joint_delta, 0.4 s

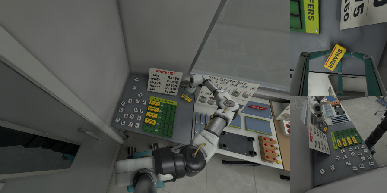R joints 76 57 -104 58 -83 64 -135, 569 -481 21, 0 0 -100, 70 -71 0, 37, tips 0 -33 199, 15 15 197, -15 15 197. Torso joints 448. Base. Camera 44 -19 1153, 45 -5 -89, -12 -99 -1

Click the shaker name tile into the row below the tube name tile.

R562546474644462524570498t500509498i510493502m491492501 B500500500
